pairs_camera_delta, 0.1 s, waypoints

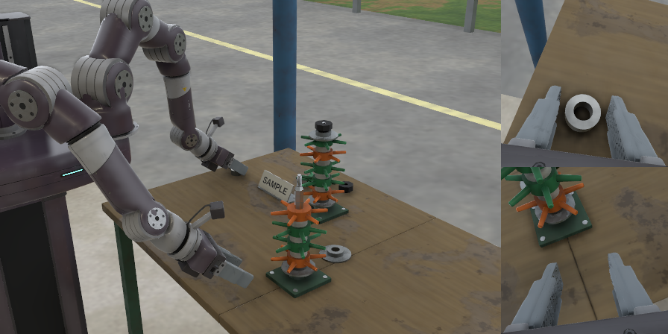R -22 200 1144, 71 48 52, 37 37 -85, 50. L -41 0 1761, 61 37 70, 63 30 -71, 50. Base. Camera 731, -2 -91 -40

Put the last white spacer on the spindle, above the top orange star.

R: position x=+0 y=+1 z=+0 rotation rx=+0.1 ry=+0.0 rz=+0.0 | L: position x=+0 y=+0 z=+0 rotation rx=+0.0 ry=+0.0 rz=+0.0 grip=-40 | base forward=+1 left=+0 turn_left=+0.0
